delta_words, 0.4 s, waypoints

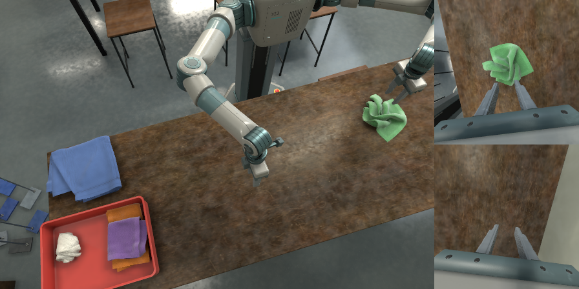R 99 1026 313, 3 99 -13, 28 -14 -95, 46. L 714 1047 675, 8 100 3, 28 0 -96, 44. Base. Camera 1238, -4 91 40, 100 4 0

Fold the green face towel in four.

R left 1 down 1 tipaway 0 L left 1 near 1 tipaway 0 B500508500
